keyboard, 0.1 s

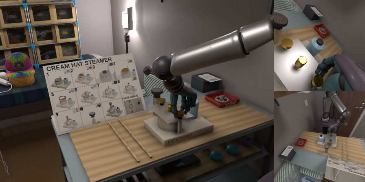R 151 458 837, 0 100 -1, 72 1 69, 31, tips 15 24 124, 23 69 125, 6 70 125, -10 41 63, -22 40 57. Base. Camera 586, -1 40 92, 100 2 0

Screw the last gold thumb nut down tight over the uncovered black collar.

> q11 x1 ring 0 0 1
